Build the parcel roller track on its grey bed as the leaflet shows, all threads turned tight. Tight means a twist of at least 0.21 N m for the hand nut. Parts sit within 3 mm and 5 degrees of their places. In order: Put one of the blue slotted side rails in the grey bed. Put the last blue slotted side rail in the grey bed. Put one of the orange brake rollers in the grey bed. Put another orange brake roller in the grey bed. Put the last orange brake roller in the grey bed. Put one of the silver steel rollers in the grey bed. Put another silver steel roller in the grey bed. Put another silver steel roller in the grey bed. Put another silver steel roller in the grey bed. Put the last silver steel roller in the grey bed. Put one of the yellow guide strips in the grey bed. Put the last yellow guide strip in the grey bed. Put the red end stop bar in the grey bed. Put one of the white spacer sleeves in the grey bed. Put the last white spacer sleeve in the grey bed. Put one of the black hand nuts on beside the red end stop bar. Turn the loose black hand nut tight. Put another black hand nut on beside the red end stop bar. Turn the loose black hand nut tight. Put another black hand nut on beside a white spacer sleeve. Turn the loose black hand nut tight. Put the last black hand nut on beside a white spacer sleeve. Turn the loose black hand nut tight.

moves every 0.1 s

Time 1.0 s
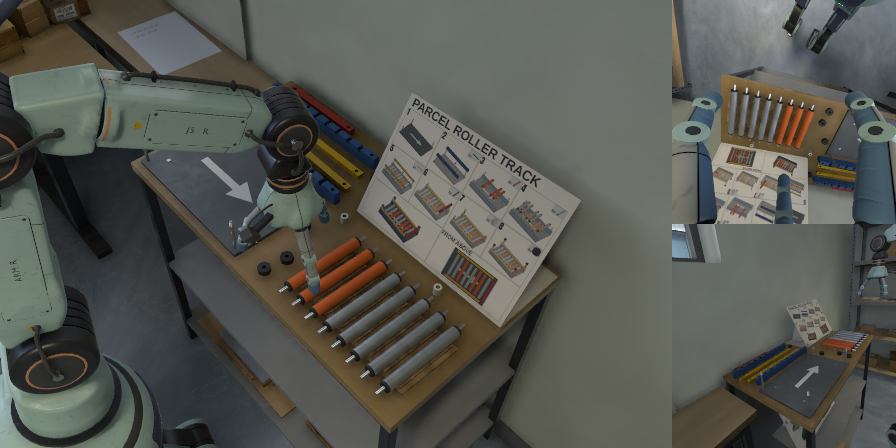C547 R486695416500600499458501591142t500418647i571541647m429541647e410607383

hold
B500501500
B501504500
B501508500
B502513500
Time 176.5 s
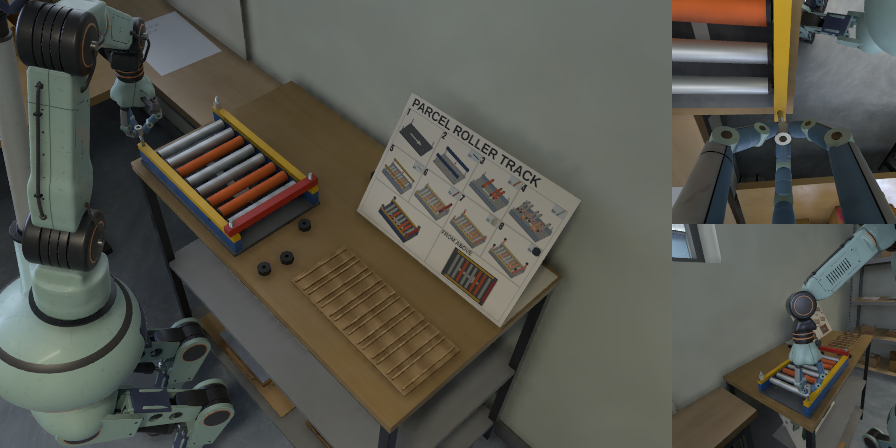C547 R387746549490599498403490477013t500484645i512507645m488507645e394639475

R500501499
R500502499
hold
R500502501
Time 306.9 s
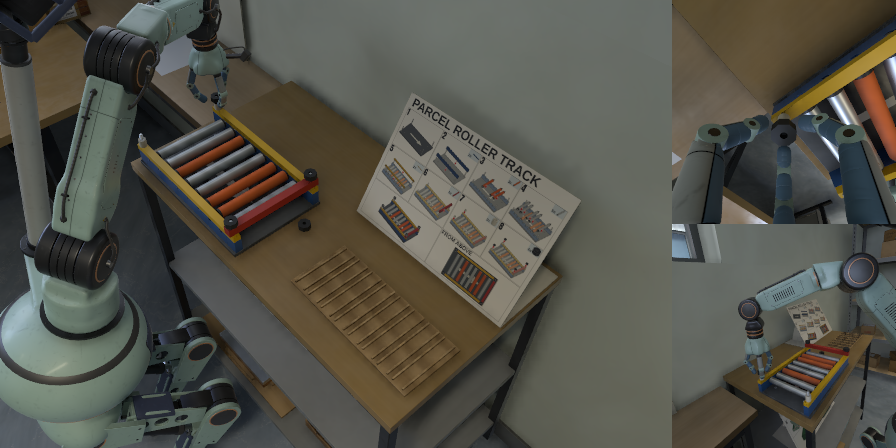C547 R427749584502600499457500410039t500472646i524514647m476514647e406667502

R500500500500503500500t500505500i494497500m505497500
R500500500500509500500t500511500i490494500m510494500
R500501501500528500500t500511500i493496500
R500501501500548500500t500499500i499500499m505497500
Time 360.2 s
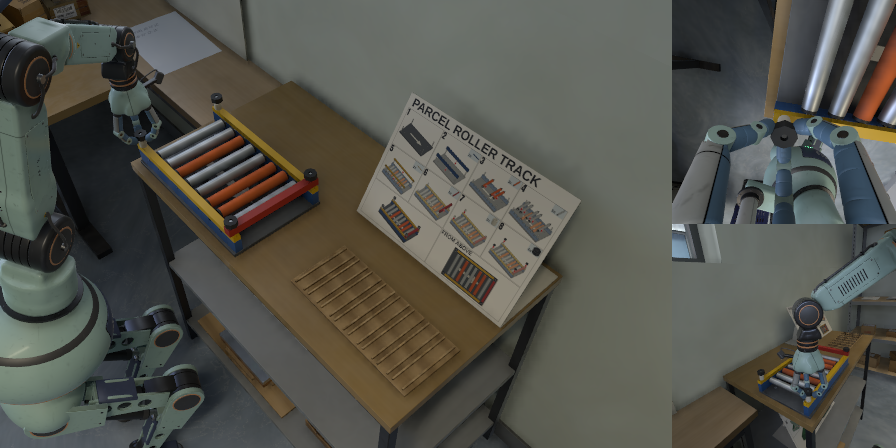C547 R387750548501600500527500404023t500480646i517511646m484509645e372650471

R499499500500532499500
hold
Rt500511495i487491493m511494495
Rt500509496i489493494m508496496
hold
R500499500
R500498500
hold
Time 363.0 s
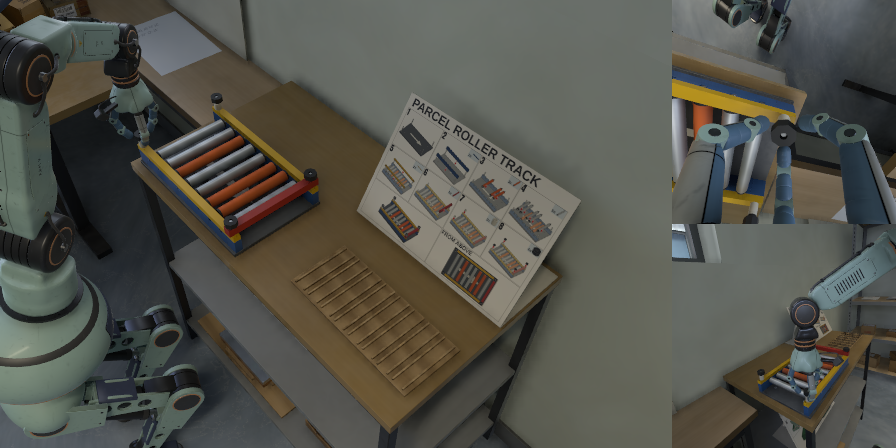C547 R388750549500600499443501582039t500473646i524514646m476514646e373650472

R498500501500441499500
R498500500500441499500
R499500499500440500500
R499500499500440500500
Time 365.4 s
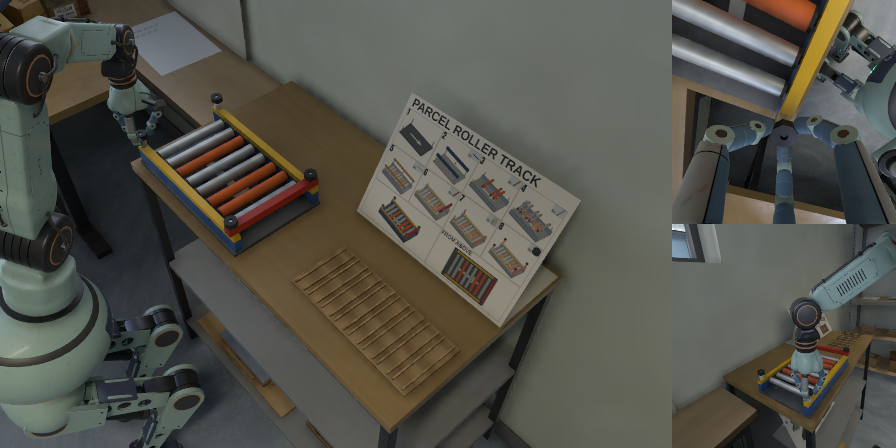C547 R387750549501600499411501454023t500479645i519509646m485509644e373650472

R501499501500560500500i483492491m512492493
R501499501500560500500
R501499501500560500500
R501499500500560500500
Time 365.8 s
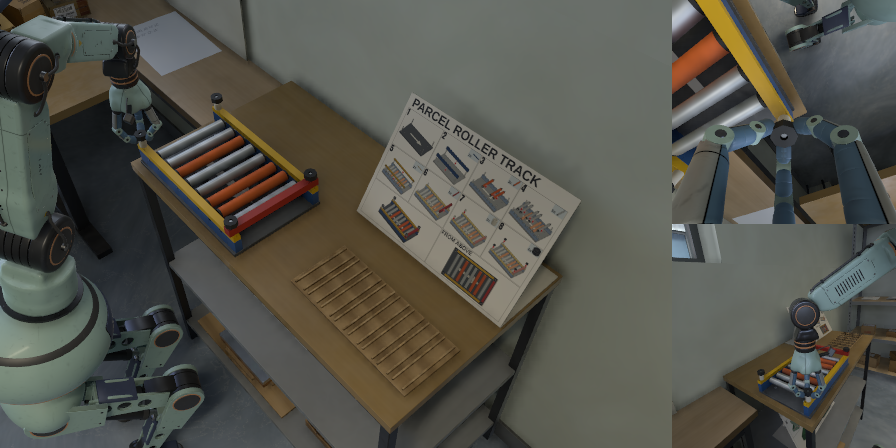C547 R387750549501600499409501541023t500480645i518510645m485508644e373650473

R501499500500559500500
R501499500500560500500
R501498499500560500500
R500498499500560500500
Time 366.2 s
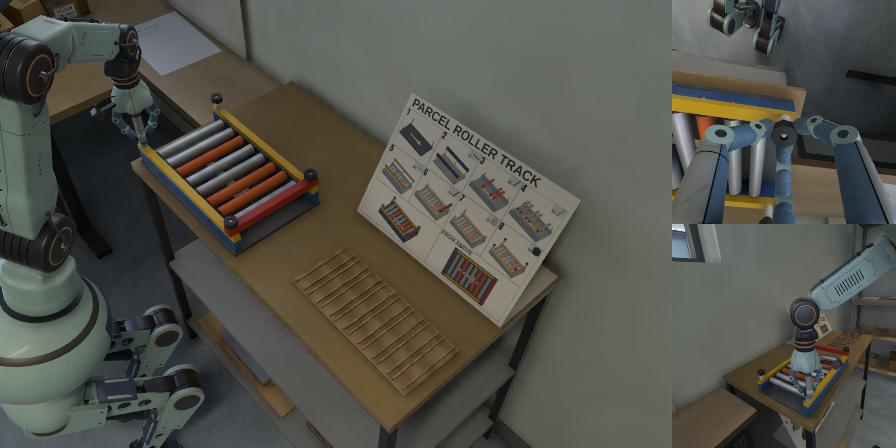C547 R388750549500600499476501597023t500480645i518510645m485508644e373650473

R500499499500559500500
R500499499500559500500
R500498499500559500500
R500498499500559500500
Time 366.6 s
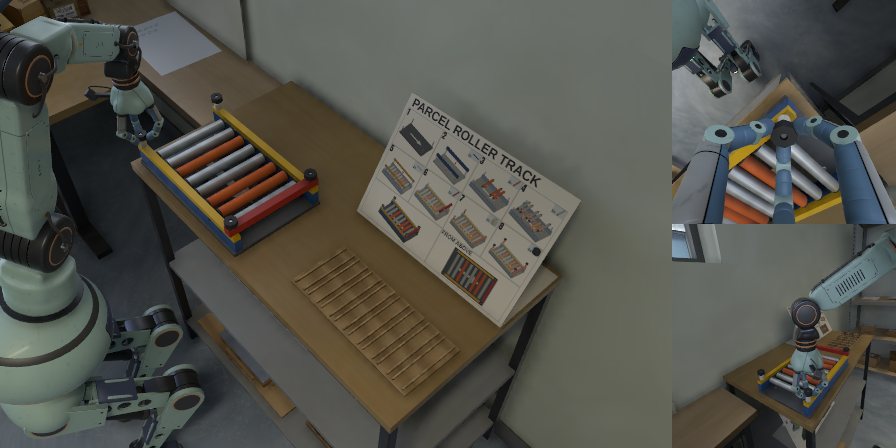C547 R388750548500600499560500580023t500480645i518510645m484508644e373650472

R499499499500550500500
R499499499500540500500t500509496i487493493m509495496
R500498500500531500500t500507497i489494494m507496497
R500498500500525500500i489495494m505496497
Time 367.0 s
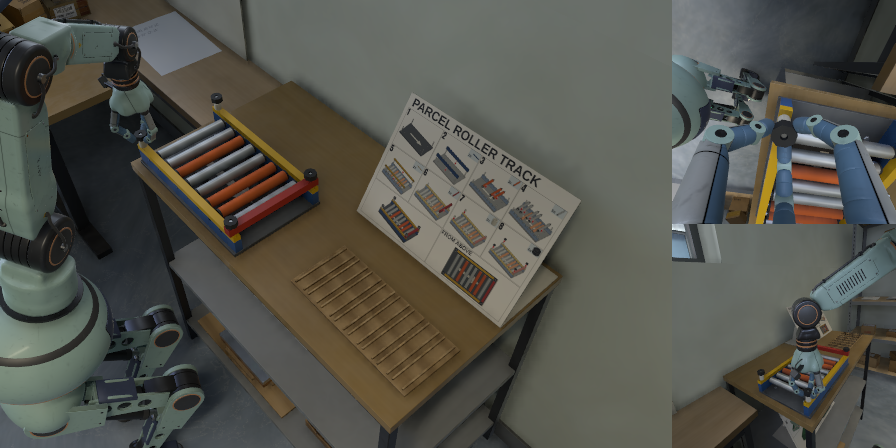C547 R388750548500600500594500535023t500479645i519509645m485509645e373650471

R499499500500524500500t500509496i487495493m507494496
R499499500500523500500t500510495i484494492m509493495
R500499500500522500500t500511495i482493491m510491494
R500499500501521500500t500511495
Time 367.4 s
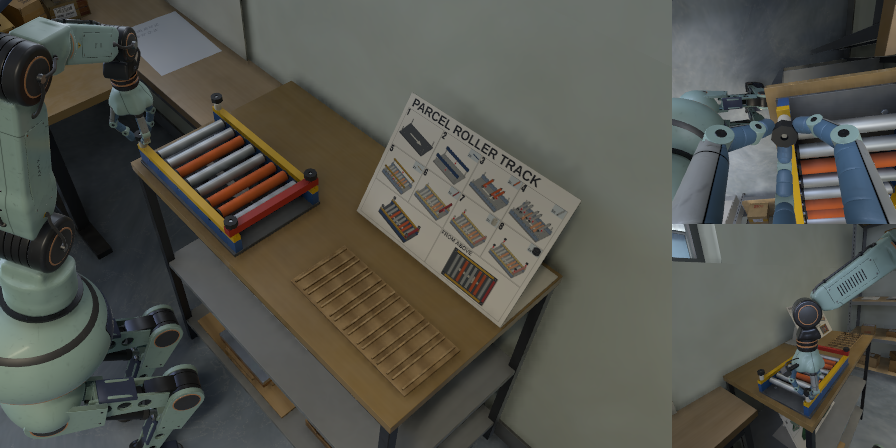C547 R388750548500600500600500502023t500480645i519509645m485509644e373650471

R500498500501517500500i482494491
R500498501500511500500
R500499501500508500500
R500498501500508500500
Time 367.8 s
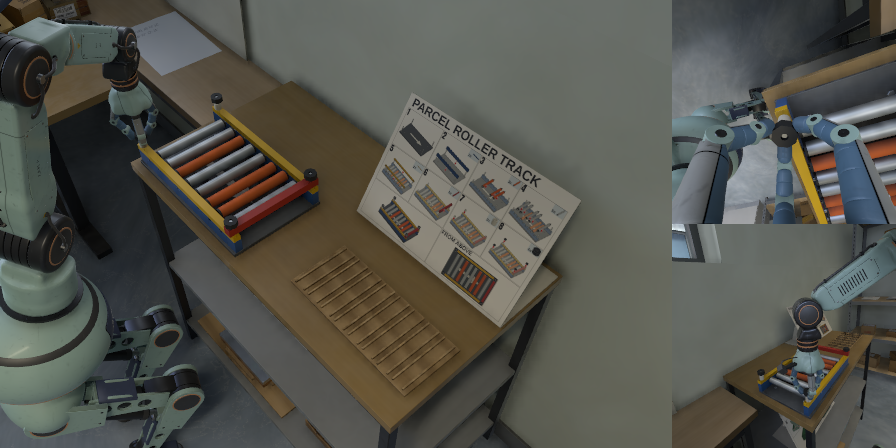C547 R387750548500600500599500486023t500480645i520508645m486509644e372650471

R500498501500508500500i481495491m508491495
R500499501500508500500
R500499501500508500500
R500498501500508500500
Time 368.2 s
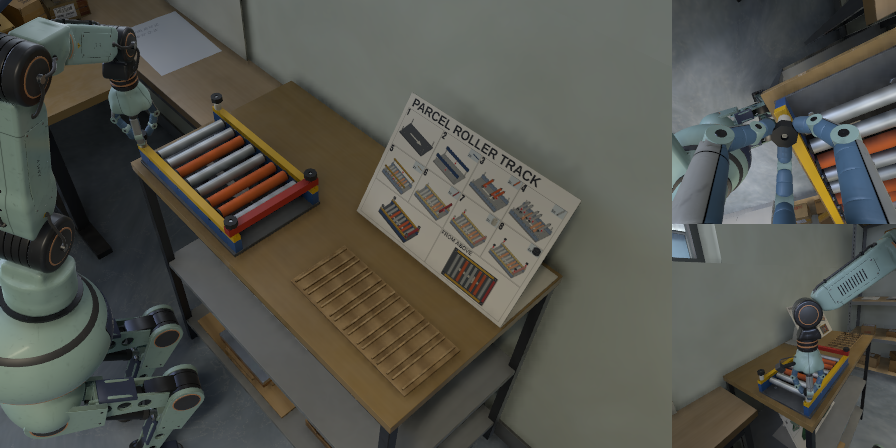C547 R387750548500600500597500475023t500480645i520508645m486509644e373650471

R500498501501508500500i480496490m508490495
R501499501501508500500
R501499500500508500500
R500500500500498500500
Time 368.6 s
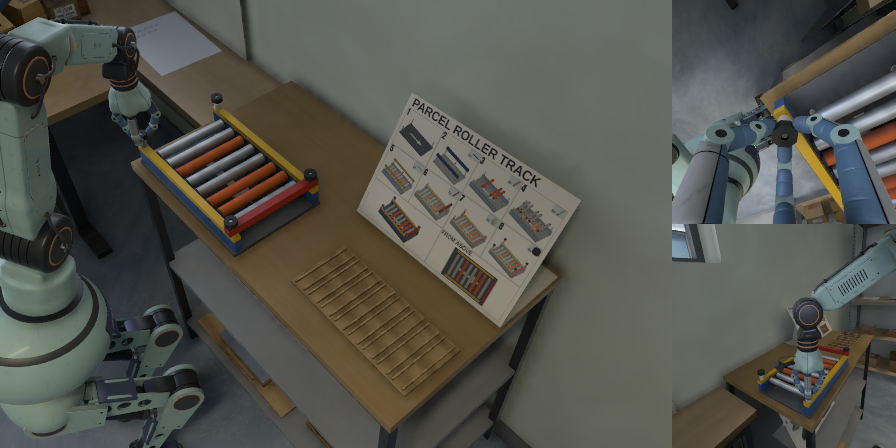C547 R387750548500600500594500466023t500480645i520508645m486509644e372650471

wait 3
Ri479496490m507490495
Rt500508497i486496494m506493497
Rt500502499i496499498m502498499
Rt500499500i501501500m499501500
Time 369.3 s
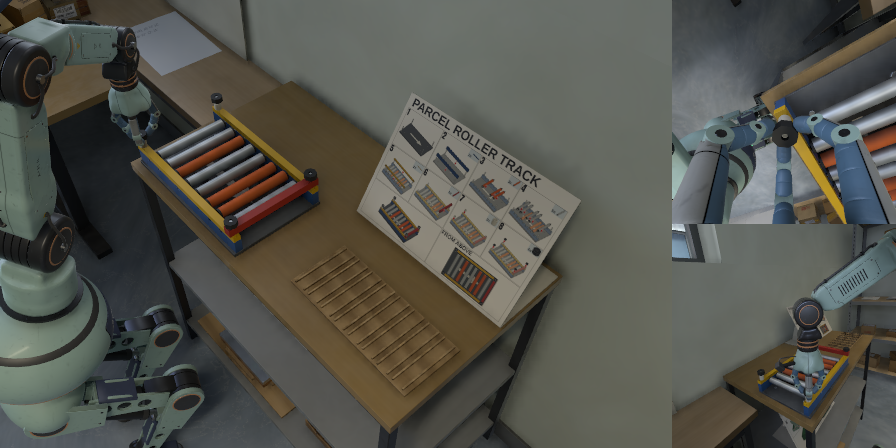C547 R387750548500600500595500470024t500479645i521509646m485509645e372650471

Rt500497500i502502500m497502500
Rt500496500i502502500m497502500
hold
Rt500499500i501501500m496502500
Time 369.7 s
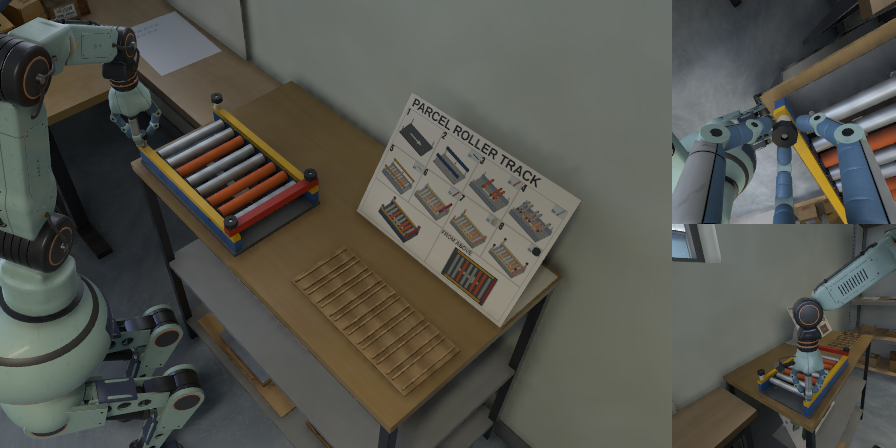C547 R387750548500600500595500470031t500475645i523511646m482511645e372650471

Rt500498501i501502501m496502501
Rt500498501m495502501
R500499500t500497501i501502500
Ri501502500m498501501
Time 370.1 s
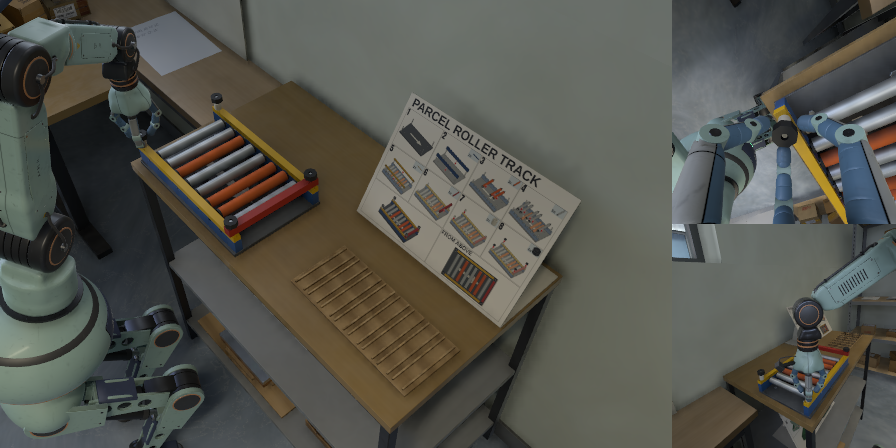C547 R387750548500600500595500470037t500473646i523513646m477513646e372650471

hold
Rm499501501
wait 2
R500496500
R500491500
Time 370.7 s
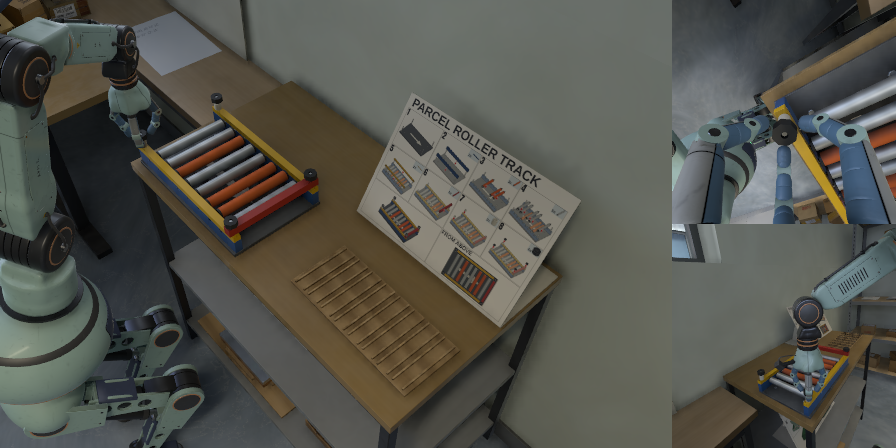C547 R387749548500600500595500470039t500472646i524514646m476514647e372650470

R500483500
R500475500
R500467500
R499463500
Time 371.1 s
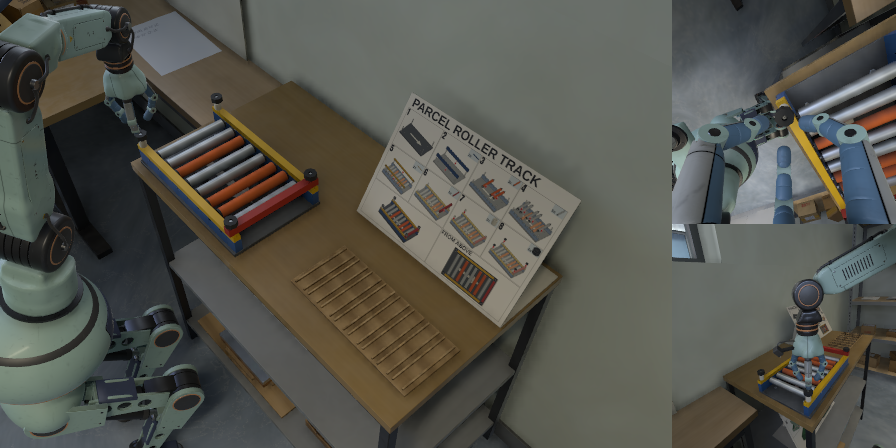C547 R387737548500600501595500470039t500472646i524514646m476514647e371649466

R499466500
R500472500
R500480500
R500488500
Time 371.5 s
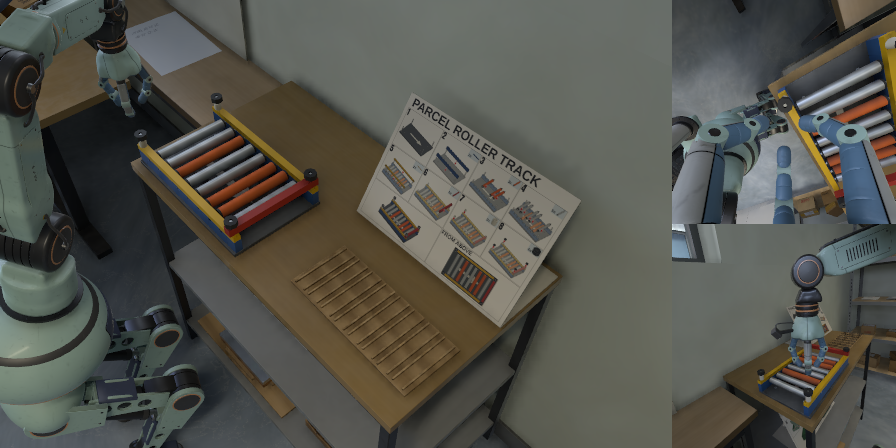C547 R387726548500600501595500469039t500472646i524514646m476514647e371649463

R500495500
hold
hold
hold
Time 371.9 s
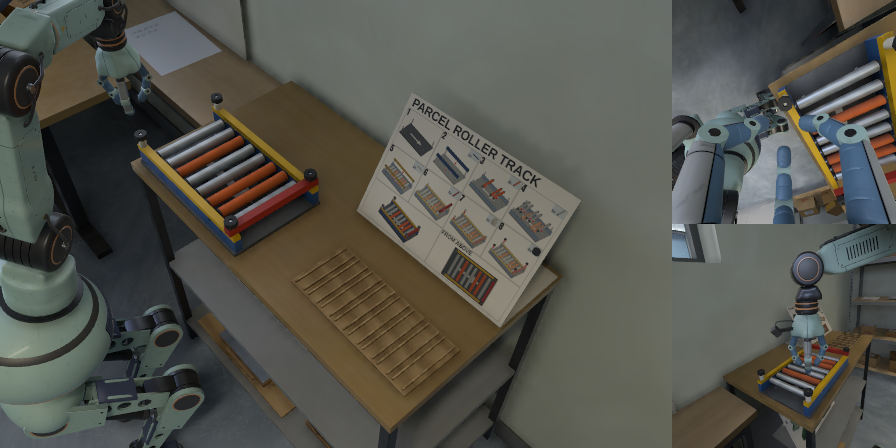C547 R387725548500600500595500469039t500472646i524514646m476514647e371649463

hold
hold
hold
hold
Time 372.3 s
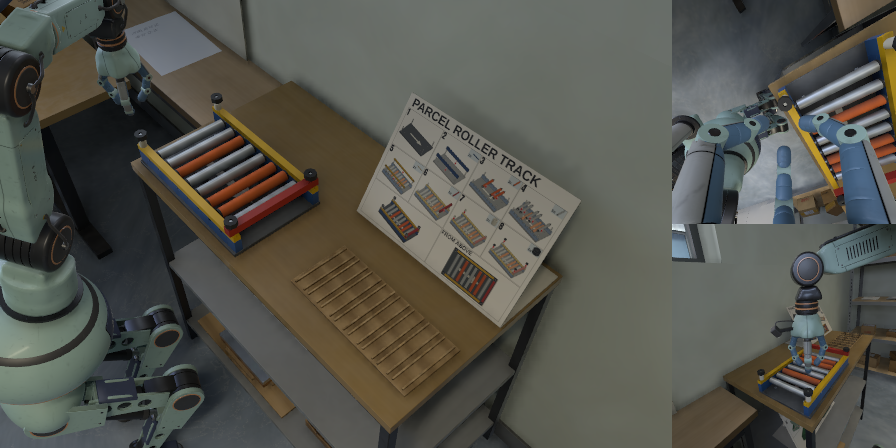C547 R387725548500600500595500469039t500472646i524514646m476514647e371649463

done
